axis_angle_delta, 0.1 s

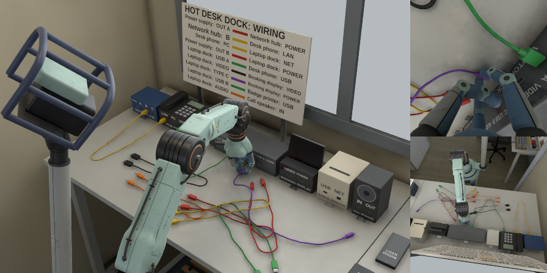R 606 134 18, 6 -1 -100, 99 -8 6, 21, tips 0 29 102, 11 5 147, -12 8 148. Base. Camera -488 -768 1179, 59 57 -58, 66 -75 -7

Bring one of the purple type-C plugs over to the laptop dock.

position: 0.0 0.0 0.0; gripper: 0.5; thumb: 0.0 0.0 -0.1; index: -1.8 0.0 -0.8; middle: 1.9 -0.3 -0.9
base: 0.0 0.0 0.0
